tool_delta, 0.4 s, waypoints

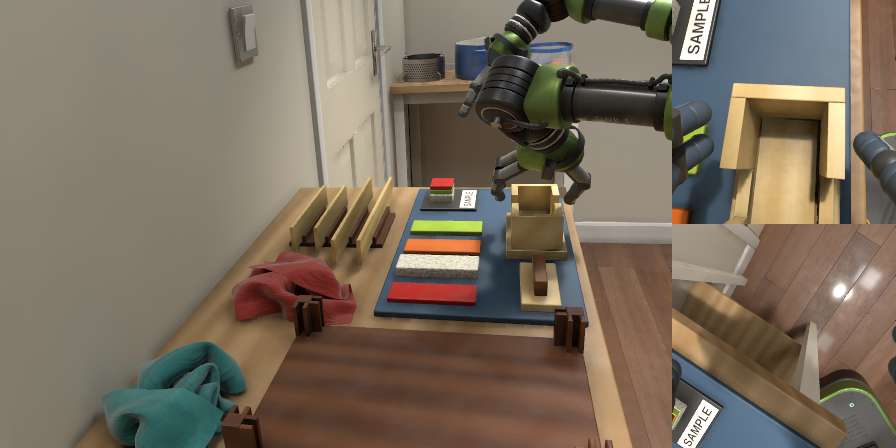R 300 290 1271, -20 97 13, 91 13 40, 126, tips 0 -75 146, 12 74 147, -12 74 147. L 284 351 933, 3 78 63, 96 15 -23, 88, tips 0 53 145, 12 -52 146, -12 -52 147. Base. Camera 427, -3 37 93, 100 9 0

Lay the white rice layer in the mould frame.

R500500500500500500500 L526485455503500510501t500500500i500500500m500499500 B500500500
